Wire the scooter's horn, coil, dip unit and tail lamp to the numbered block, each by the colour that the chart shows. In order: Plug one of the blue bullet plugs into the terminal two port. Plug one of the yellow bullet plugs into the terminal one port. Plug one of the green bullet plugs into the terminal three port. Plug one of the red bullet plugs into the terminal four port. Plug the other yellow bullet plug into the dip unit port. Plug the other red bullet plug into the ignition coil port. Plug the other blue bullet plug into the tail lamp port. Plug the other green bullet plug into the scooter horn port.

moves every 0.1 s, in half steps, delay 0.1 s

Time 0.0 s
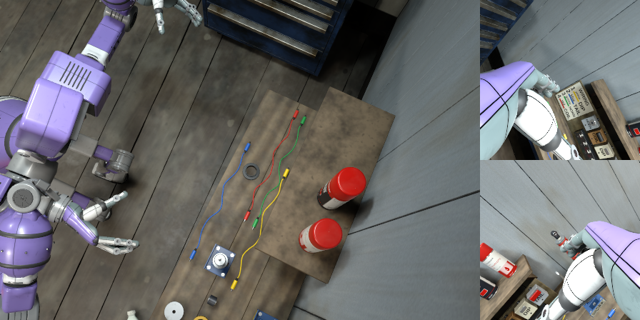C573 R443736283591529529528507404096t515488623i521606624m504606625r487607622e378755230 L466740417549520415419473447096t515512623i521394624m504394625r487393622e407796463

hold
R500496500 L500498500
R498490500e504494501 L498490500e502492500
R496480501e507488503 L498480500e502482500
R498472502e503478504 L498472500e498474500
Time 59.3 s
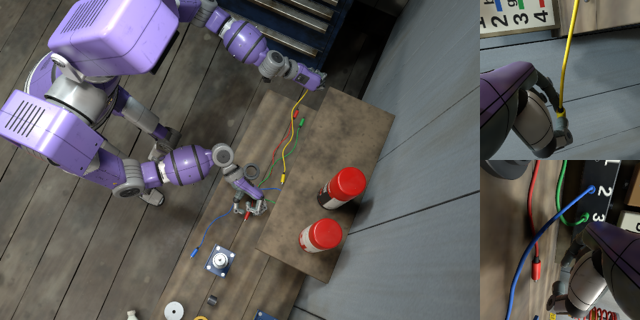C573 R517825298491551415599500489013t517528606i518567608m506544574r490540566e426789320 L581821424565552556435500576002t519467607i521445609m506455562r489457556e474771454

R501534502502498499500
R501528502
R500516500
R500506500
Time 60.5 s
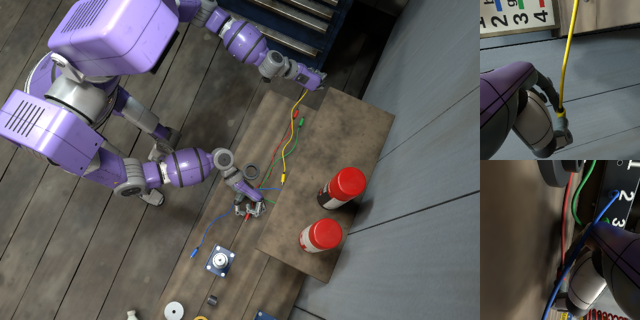C573 R517831298492552415600499490007t517532606i518563608m506544574r490540566e427788320 L581821424565552556435500576002t519467607i521445609m506455562r489457556e474771454

Rt501502500i501494499
Rt501502500i501494499
Rt501502500i501494499
Rt500501500i500499499
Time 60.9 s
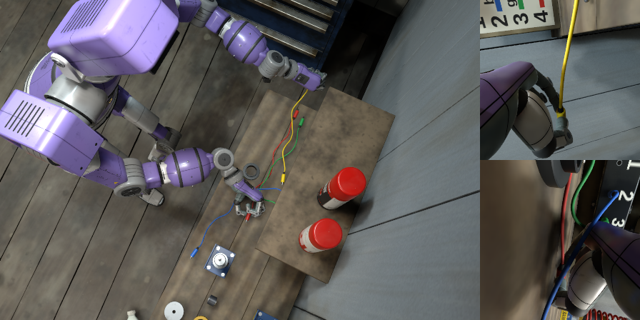C573 R517831298492552415600499490003t517534606i518560609m506544574r490540566e427788320 L581821424565552556435500576002t519467607i521445609m506455562r489457556e474771454

Rt501507496i502491495m500500499r500500499
Rt503515491i504483489m500500497r500500497
Rt503521487i505478485
Rm500500497r500500497
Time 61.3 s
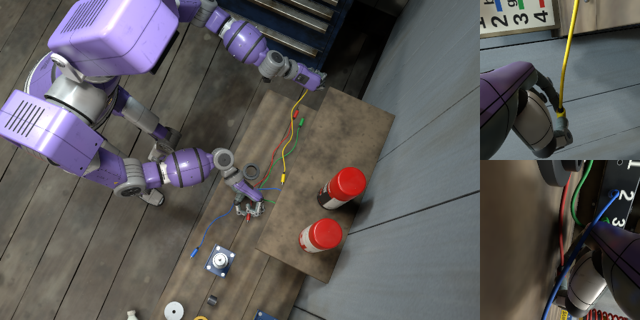C573 R517831298492552415600499490001t517535605i518559607m506544572r490540564e427788320 L581821424565552556435500576002t519467607i521445609m506455562r489457556e474771454

Rt503521487m500500497r500500497
Ri505478485m500500497
Rt504521486m500500497r500500497
hold
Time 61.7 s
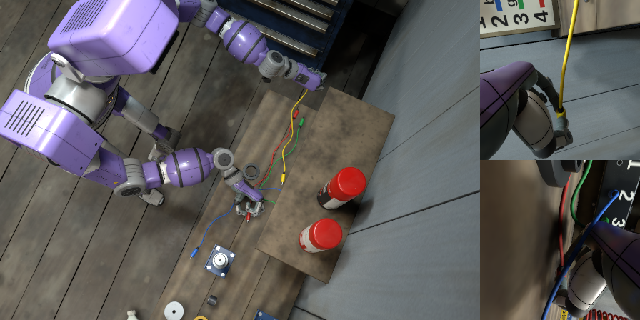C573 R517831298492552415600499490000t517536606i518559608m506544567r490540560e427788320 L581821424565551556435500576002t519467607i521445609m506455562r489457556e474771454

Rm500500497r500501497
hold
R496502500t503522485m500500497r500501498
R497484503
R501462506500498500500
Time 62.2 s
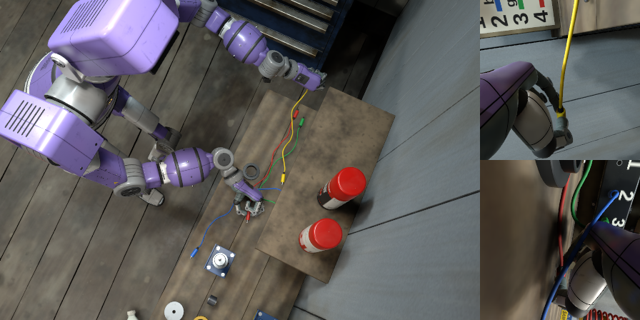C573 R517830299492552415600500490000t517536607i518558608m506544564r490541557e427789320 L581821424565552556435500576002t519467607i521445609m506455562r489457556e474771454

R506452508499490498500t503519487i504480487m500501498r500501499
R510458507500482496500t502515491i503484491r500501498e484504474
R510472502504476494500t501511494i502488494
R510484498505470491500i502488493r500501499
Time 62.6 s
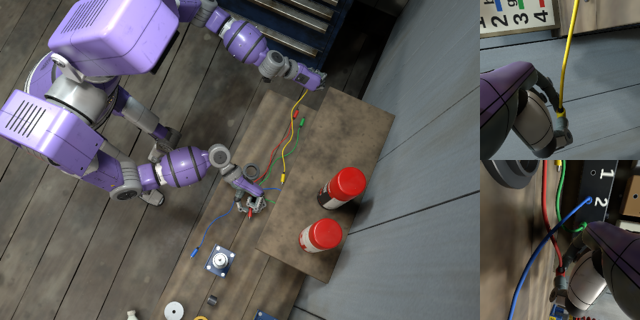C573 R519821300504553415600497503001t517535607i519558609m506545562r490542555e423790315 L581821424565551556435500576002t519467607i521445609m506455562r489457556e475771454

R509490496505468491500
R507490497505466491500t502512492i503487492r500501501
R508490498505466491500t502512493i501488493
R510490498505466491500i502487493
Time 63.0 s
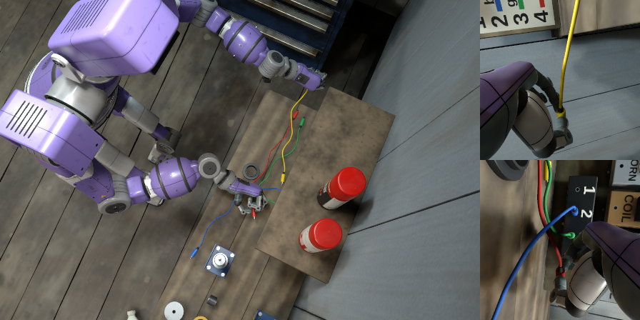C573 R522819300528555421596490527001t518535607i518557608m506545562r490543555e415789305 L581821424565551556435500576002t519467607i521445609m506455562r489457556e475771454

R511488495505466491500
R510488493504464489500t502514492i503486492m500500501
R509490496505466491500t502516490i501485489
R509490496507466490500t502514492i501487491
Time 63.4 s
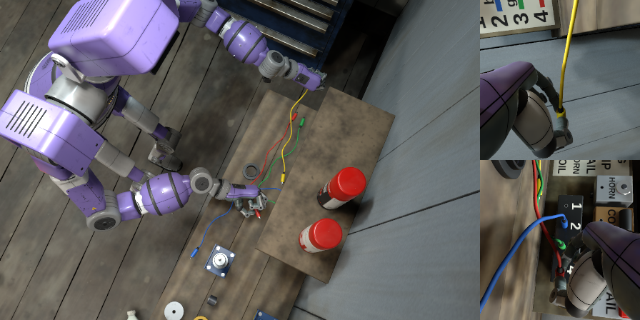C573 R525816299551555433585483550001t518535607i518557609m506545563r490544556e411786292 L581821424565551556435500576002t519467607i521445609m506455562r489457556e475771454

R511490495507466490500t502517490i503485490
R512490492505466491500t503519488i504483488
R512492492505466491500t502517490i503485490
R510492493505466491500t502519488i503483488
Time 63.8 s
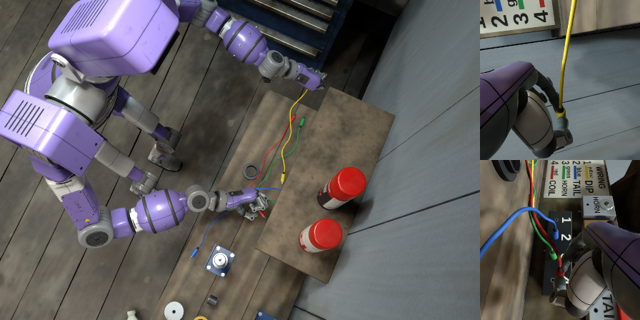C573 R528814299570552451568475569001t518535607i518557609m506545563r490544556e410780281 L581821424565551556435500576002t519467607i521445609m506455562r489457556e475771454

R511492495505466491500t503521486i505481486
R512490492506466493500t503523484i505479484
R512490492506468493500t503521486i505481486
R510492493506472493500t503523484i505479484
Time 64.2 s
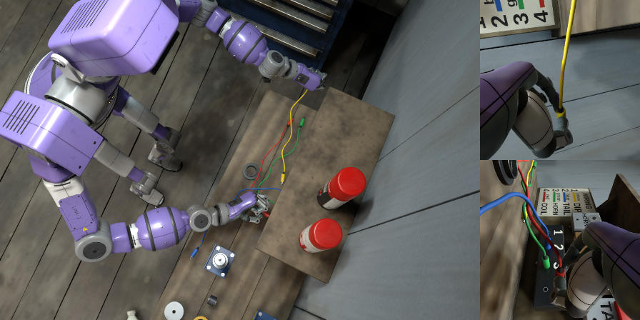C573 R531812299582549472547469583001t518535607i518557609m506545563r490544556e412774273 L581821424565551556435500576002t519467607i521445609m506455562r489457556e475771454

R507496497504478494500t503522485i505480485
R505496497501486497500t502520487i504481487m500500499
R504498498502492499500t502516490i503485490m500501499r500500499
Rt501512493i502489493
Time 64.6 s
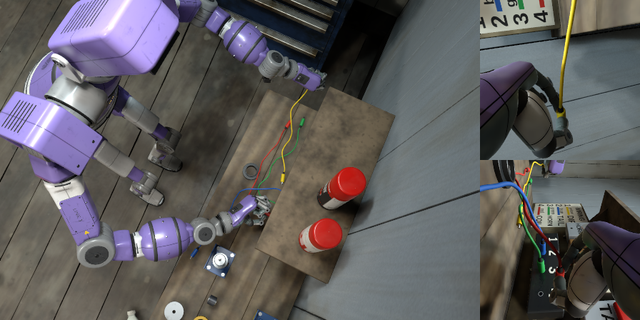C573 R533811299587547483536466587001t518535607i519557609m506545562r490544556e415771271 L581821424565552556435500576002t519467607i521445609m506455562r489457556e475771454

hold
hold
hold
hold
R504520498
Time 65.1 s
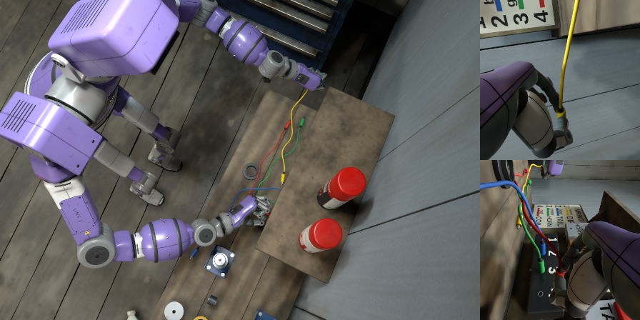C573 R533811298587547483536465587002t517535607i518557609m506546562r490543555e415771271 L581821424565552556435500576002t519467607i521445609m506455562r489457556e475771454

R507536497
R511536495
R512522497
R508510498
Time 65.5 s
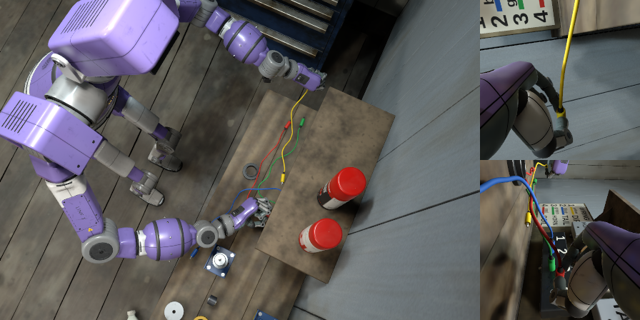C573 R535817298587547484535465587002t517535607i518557609m506546562r490543555e418774275 L581821424565552556435500576002t519467607i521445609m506455562r489457556e475771454

R507502497
R515500493
R522500490
R517500490
